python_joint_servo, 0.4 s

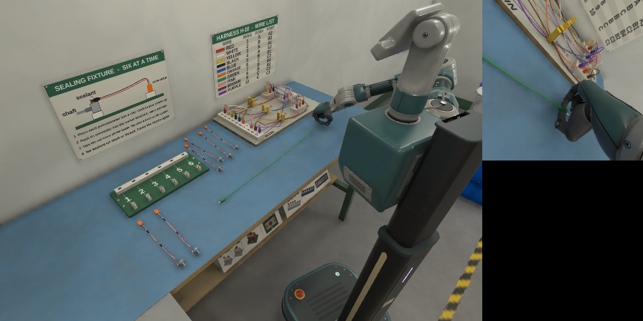R joints 94 59 -119 107 43 -44 52, 567 -245 813, 6 -21 -98, 95 30 0, 0, tips 18 35 106, 19 57 108, 7 44 64, -10 43 57, -22 42 52. Torso joints 642. Base. Camera -334 630 1608, 68 -34 -65, -45 -89 -1
arm.servo_j([1.644, 1.035, -2.080, 1.862, 0.753, -0.770, 0.901])
arm.gripper.move(0.000)
arm.move_thumb(0.018, 0.035, 0.106)
arm.move_index(0.019, 0.057, 0.108)
arm.move_middle(0.007, 0.044, 0.064)
arm.move_ring(-0.010, 0.043, 0.057)
arm.move_little(-0.022, 0.042, 0.052)
torso.move(0.642)
base.move(0.000, 0.000, 0.000)

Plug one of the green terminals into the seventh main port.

arm.servo_j([1.684, 1.076, -2.132, 1.676, 0.941, -0.605, 0.648])
arm.gripper.move(0.001)
arm.move_thumb(0.019, 0.039, 0.104)
arm.move_index(0.020, 0.053, 0.106)
arm.move_middle(0.007, 0.045, 0.063)
arm.move_ring(-0.011, 0.043, 0.056)
